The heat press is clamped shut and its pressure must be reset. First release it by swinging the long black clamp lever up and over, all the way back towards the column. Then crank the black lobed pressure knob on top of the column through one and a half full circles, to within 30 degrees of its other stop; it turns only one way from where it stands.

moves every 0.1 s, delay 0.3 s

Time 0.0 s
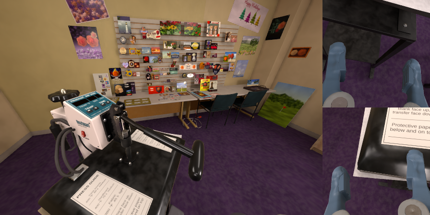C527 R498594267420560510505490599072e602563250 L423622253535560572591496459072e395609161 E485527

hold
R500499500 L500499500
R500496500e500496500 L500496500e500496500
R500492500e500492500 L500492500e500492500
R500487500e500487500 L500487500e500487500
R500484500e500483500 L500484500e500483500
R500479500e500479500 L500479500e500479500
R500475500e500476500 L500475500e500476500
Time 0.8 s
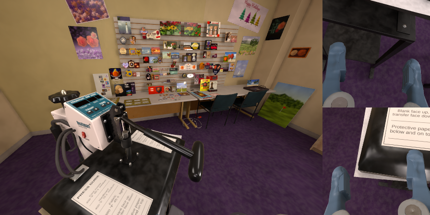C527 R498594267420560510505490599072e602563250 L423622253535560572591496459072e395609161 E485527

R500471500e500474499 L500471500e499473501
R500470500e500473499 L500470500e499473502
R500471500e500473499 L500472500e499473501
R500474500e500474500 L500474500e500474500
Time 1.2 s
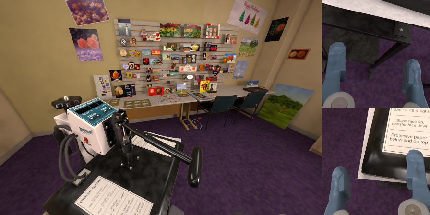C527 R498593267420560510505490599072e602562250 L423621253535560572591496459072e395609161 E485527

R500474500e500474500 L500474500e500474500
R500474500e500474500 L500473500e500474500
R500473500e500474500 L500473500e500474500
R500475500e500475500 L500475500e500475500
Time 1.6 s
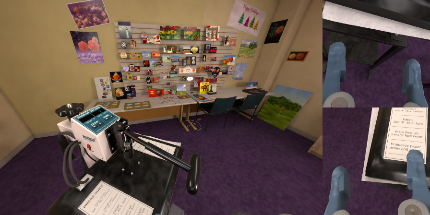C527 R498593267420560510505490599072e602562250 L423621253535560572591496459072e395608161 E485527

R500475500e500475500 L500475500e500475500
R500476500e500475500 L500476500e500475500
R500476500e500475500 L500476500e500475500
R500475500e500475500 L500475500e500475500
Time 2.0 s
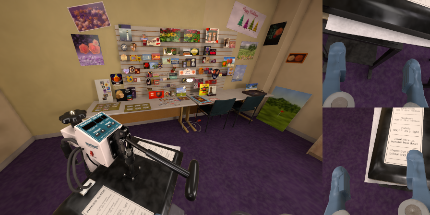C527 R498592267420560510505490599072e602563250 L423620253535560572591496459072e395609161 E485527

R500475500e500475500 L500475500e500475500
R500475500e500475500 L500475500e500475500
R500476500e500475500 L500476500e500475500
R500475500e500475500 L500475500e500475500
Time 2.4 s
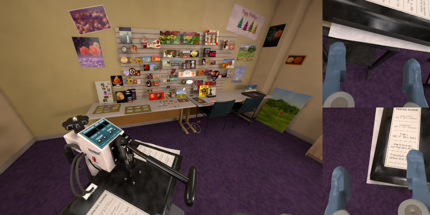C527 R498592267420560510505490599072e602562250 L423620253535560572591496459072e395608161 E485527

R500475500e500475500 L500475500e500475500
R500475500e500475500 L500475500e500475500
R500475500e500475500 L500475500e500475500
R500475500e500475500 L500475500e500475500
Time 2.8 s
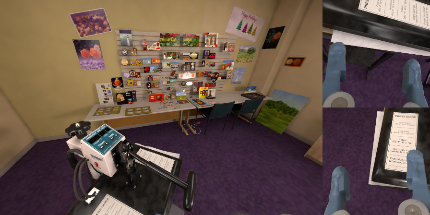C527 R499592267420560510505490599072e602562250 L423620253535560572591496459072e395608161 E485527

R500474500e500475500 L500475500e500475500
R500476500e500475501 L500476500e500475500
R500474500e500474500 L500474500e500474500
R500475500e500474500 L500474500e500474500
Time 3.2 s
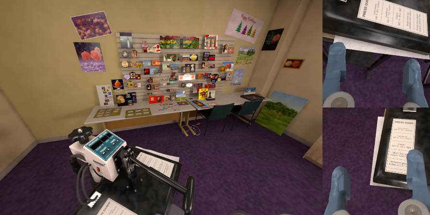C527 R499592267420560510505490599072e602562250 L423620253535560572591496459072e395608161 E485527

R500473500e500474500 L500473500e500474500
R500474500e500474500 L500474500e500474500
R500474500e500474500 L500475500e500474500
R500475500e500474500 L500475500e500474500
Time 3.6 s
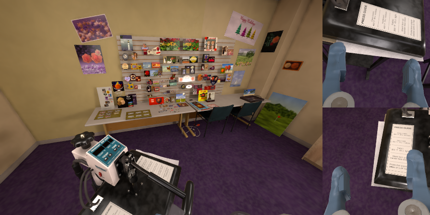C527 R498592267420560510505490599072e602563250 L423620253535560572591496459072e395610161 E485527

R500475500e500474500 L500474500e500474500
R500474500e500474500 L500474500e500474500
R500476500e500475501 L500476500e500475500
R500479500e500476502 L500479500e501476498
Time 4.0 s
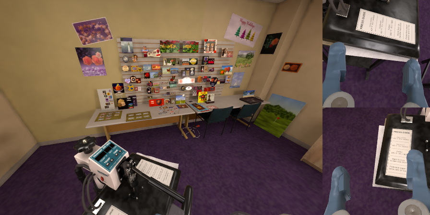C527 R499593267420560510505490599072e602563250 L423621253535560572591496459072e395610161 E485527

R500484500e500480502 L500483500e501480498
R500488500e500485501 L500488500e501486499
R500493500 L500493500e500492500
hold
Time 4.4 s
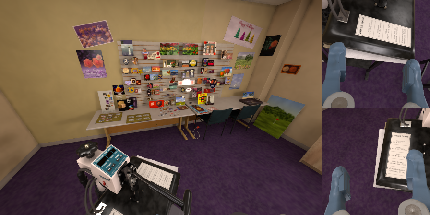C527 R499594267420560510505490599072e602563250 L423622253535560572591496459072e395610161 E485527

hold
hold
E500501
R500499500 E496516
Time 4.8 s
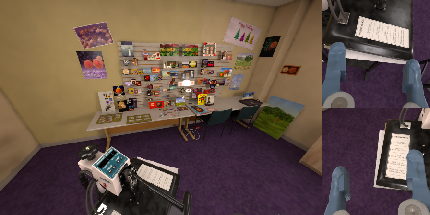C527 R499594267420560510505490599072e602563250 L423622253535560572591496459072e395609161 E485527

E490544
E484572
E482585
E484575
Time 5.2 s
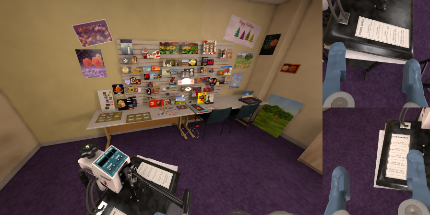C532 R498592267420560508502490599072e601560253 L423620252534560573592496461072e397607159 E484532

E490548
hold
hold
hold
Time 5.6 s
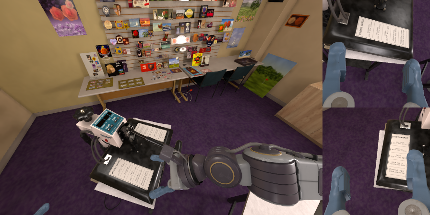C548 R495586270420560503496490599072e600554262 L421614251529560575594496467072e401601156 E480548

hold
hold
hold
R514506509507497499500 L503497504504510510500
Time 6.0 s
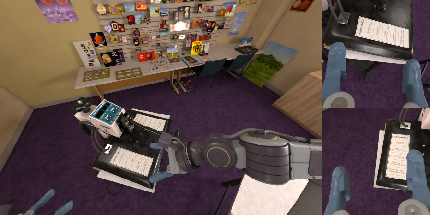C550 R495585271420560503496490599072e600554263 L421613251529560575594496467072e401600156 E480550

R530513518513495498500 L505494508507520519500
R545519527520492497500 L507492511510527526500
R552522531524490495500 L508491511510528528500
R558525534526489494500 L508491511511528529500
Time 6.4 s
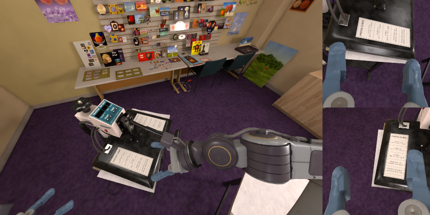C550 R501588274420560505492481598072e603556262 L422612252531560574588510454072e401598157 E480550

R561527535527488492500 L508491512511528529500
R562528536527487491500 L507492512511528528500
R562528536528486490500 L507492512511528528500
R563528537527486488500 L507492511511528528500
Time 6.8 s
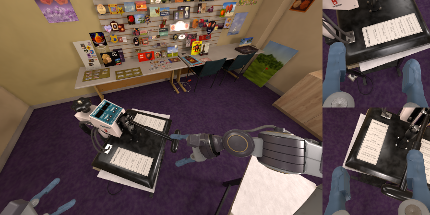C550 R519595285423562513479456587072e617570256 L425609256534562571563541434072e398592162 E480550

R563528537527486487500 L507491511511528528500
R563528537526486486500 L507491512511528528500
R563528537526485485500 L507491512511528529500
R564528536525484484500 L507492512511528529500
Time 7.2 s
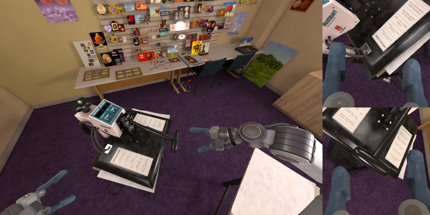C550 R541605298427565521459434563072e624584250 L427606260536565567519565427072e397585168 E480550

R564528536524484483500 L507492512511528528500
R564528536523483482500 L507492512511528528500
R563527536523482481500 L507491512511528528500
R562526535521482480500 L507491511510528529500
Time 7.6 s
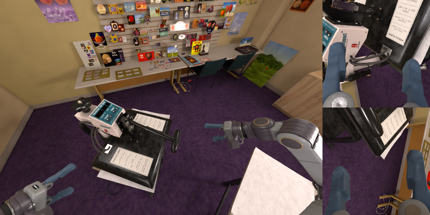C550 R563615310434569529438428531072e625591247 L430603264535569563470572438072e396578174 E480550

R559525534519482480500 L506491511510528529500
R554523531517483481500 L506492512509528529500
R548521528515484483500 L506492512509528528500
R543518524512485484500 L507492512509529528500
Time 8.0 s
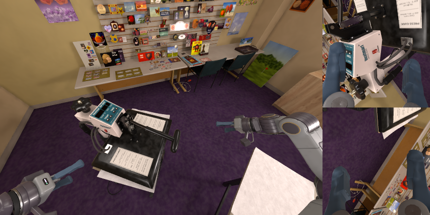C550 R585624322443575533420440497072e624588249 L432600268532573561429561465072e397571180 E480550

R537515521510487486500 L506491512509529529500
R525510514507491490500 L506491512508528529500
L506491512508528529500
R504501503 L507491512507528529500
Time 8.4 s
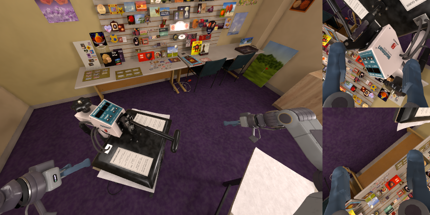C550 R600631331450579535414458473072e620582255 L435598272527576559406533500072e400563186 E480550

L506492511506527528500e512483516
L504494508504519519500
R500500500 L502497504502509510500
hold
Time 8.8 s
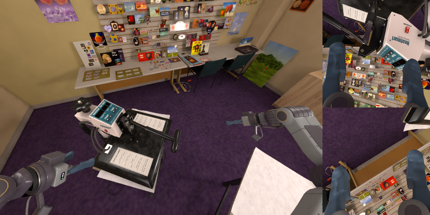C550 R603632333452580536413463468072e619581257 L437594277519579558406497535072e405556192 E480550

hold
hold
hold
B501503498
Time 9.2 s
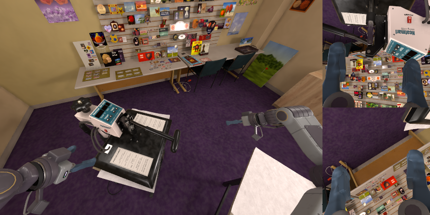C550 R603632333453580536413463468072e619581257 L437594278516580558410488542072e406555193 E480550

B503510494
B505517489
B507524485
B510531481
B512537477
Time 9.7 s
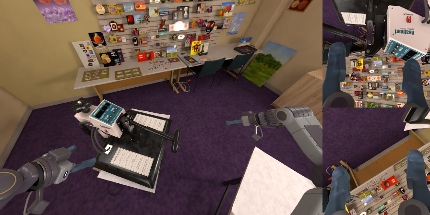C550 R604632333453580536413463468072e620581258 L437594278516580558410488542072e407555193 E480550

B514543473
B515548469
B517553466
B519557464
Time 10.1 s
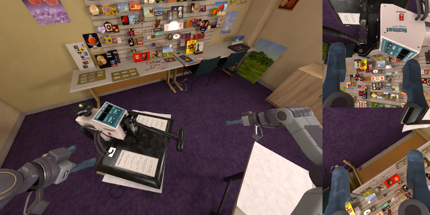C550 R604632333453580536413463468072e619581257 L437594278516580558410488542072e406555193 E480550

B521561461
B522564459
B522567457
B523569456
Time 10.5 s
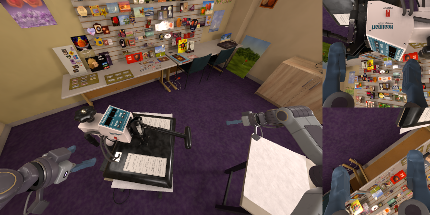C550 R604632333453580536413463468072e622581259 L437594278516580558410488542072e409555192 E480550

B523570456
B524570456
B524569456
B523568456
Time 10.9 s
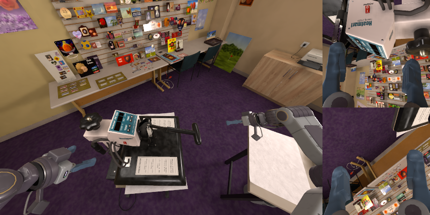C550 R604632333452580536413463468072e619581257 L437594278516580558410488542072e406555193 E480550

L500500500 B522567457
B521564459
B521561461
B519557464
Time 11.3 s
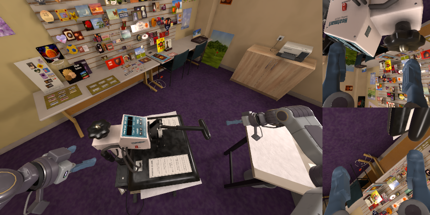C550 R604632333453580536413463468072e622581259 L437594278516580558410488542072e409555192 E480550

B517553466
B515548469
B514543473
B512537477
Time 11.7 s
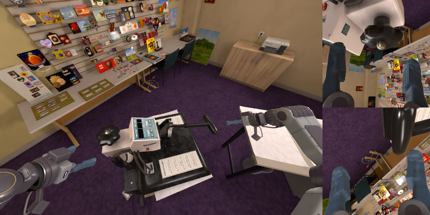C550 R603632333452580536413463468072e619581257 L437594278516580558410488542072e406555193 E480550

B510531481
B507524485
B505517489
B503510493
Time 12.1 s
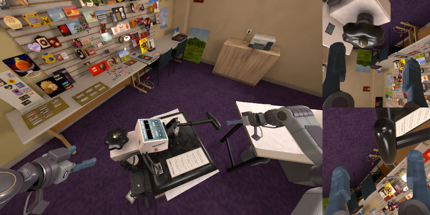C550 R603632333453580536413463468072e620581257 L437594278516580558410488542072e407555193 E480550

hold
hold
hold
hold
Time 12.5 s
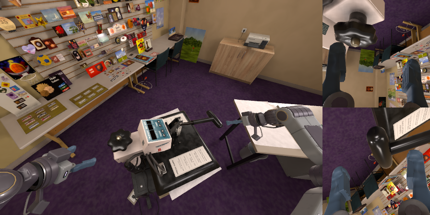C550 R603632333453580536413463468072e619581257 L437594278516580558410488542072e406555193 E480550

R490513507 L499508500
R481525513 L499517499
R474535516 L498523499
R474536516 L497524498
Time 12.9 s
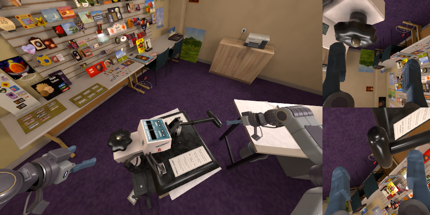C550 R603633334453580536413463469072e619581257 L437594278516580558410488542072e405555193 E480550

R477533515 L497524498
R480529513 L497524498
R484525511 L498524499
R487521509 L498522499
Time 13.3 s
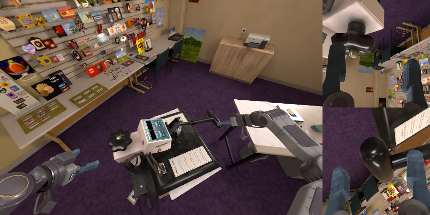C550 R593646340453581535413463468072e615583262 L436604277516580558410488542072e403559193 E480550

R492513506 L498515499500499500500
R496506503 L499507499
hold
R500501500500500500460
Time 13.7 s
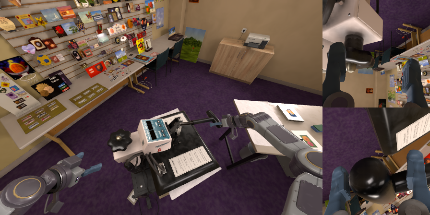C550 R589653343453581536413463468072e612585266 L435610277516580558410488541072e402562193 E480550

R500500500500499500460 L500500500
R500500500500499500460
R500500500500500500460
R500500500500500500460
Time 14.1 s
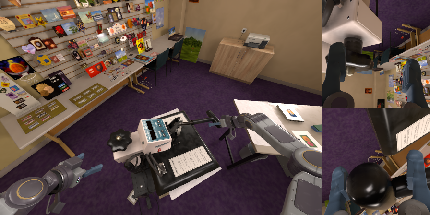C550 R589653343452580536413463468070e612585266 L436611277516580558410488541072e402562193 E480550

R500500500500500500460
R500500500500500500460
R499499499500500500462
R498499499
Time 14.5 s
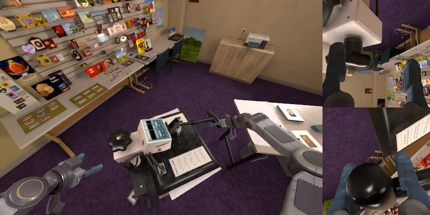C550 R589653343453581536413463468038e612585267 L436611277516580558410488541072e402562193 E480550

hold
hold
hold
R501492500
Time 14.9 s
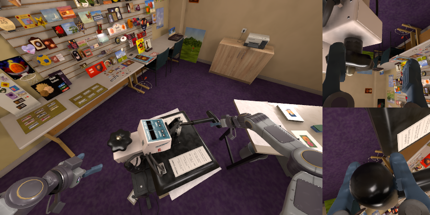C550 R589653343452580536413463468033e612585267 L436611277516580558410488541072e402562193 E480550

R504483501
R508470503
R510458504
R511447504500500502500
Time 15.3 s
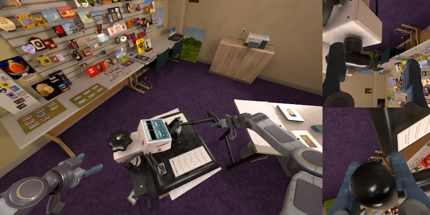C550 R590652343454581536412464468033e612585267 L436611277516580558410488541072e402562193 E480550

R510441504501500501500
R507436503502500498500
R503433502503500494500
R499429500504500492500
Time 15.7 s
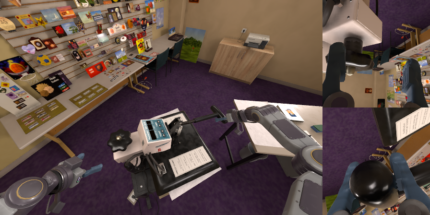C550 R595637345456582536412467467034e611578266 L436611277516580558410488541072e402562193 E480550

R494427498504500491500
R488427495504500492500e483465496
R482428493504500491500
R477431491504500491500
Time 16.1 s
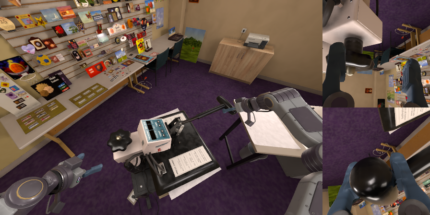C550 R597614346466585540408479466034e607566265 L436611277516580558410488541072e401562193 E480550

R472433489504499490500
R466435487504499490500e472461486
R461437485505499490500e469459483
R455441483505499491500e467461480
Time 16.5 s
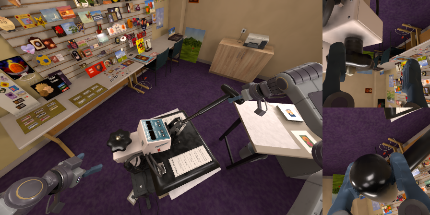C550 R592591344479587545406494466035e599554264 L436611277516580558410488541072e401562193 E480550

R451445481504498491500e463465479
R447450479504498491500e459468479
R443455477504498491500e456472479
R439460476504498491500e453477480
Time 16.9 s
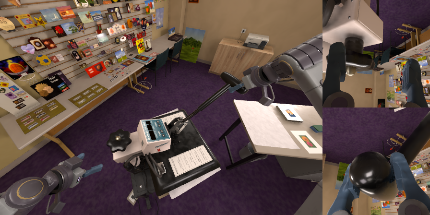C550 R579568339494586551406512467035e587541258 L436611277516580558410488541072e401562193 E480550

R436466475503498491500e450481479
R434473474502498491500
R432479473501498493500
R429486472499498499500
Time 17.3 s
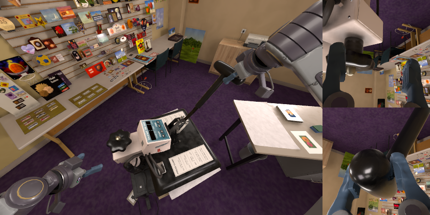C550 R564554334505583556409527469035e570532251 L436611277516580558410488541072e401562193 E480550

R427492472497498506500e457501486
R425499471495497510500
R426505472494497511500
R426512472493498511500
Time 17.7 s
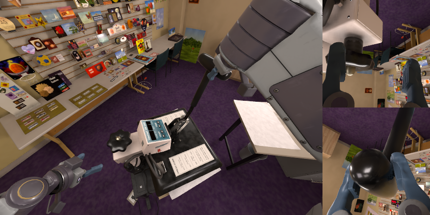C550 R543546325511581558411533470035e552530245 L436611277516580558410488541072e401562193 E480550

R428517473493498511500
R430521474494498511500e480506496
R430525474494498512500e488504497
R433529475494498511500e492503499
